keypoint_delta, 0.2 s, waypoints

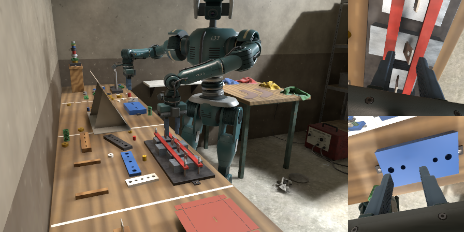R -284 333 1655, 0 100 1, -35 -1 94, 40. L -5 391 1029, 0 100 0, 93 0 36, 33. Base. Camera 1344, 0 30 95, 100 -1 0

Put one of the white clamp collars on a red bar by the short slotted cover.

R477506551499501501499500501 L500500500500501500500501500 B500500500
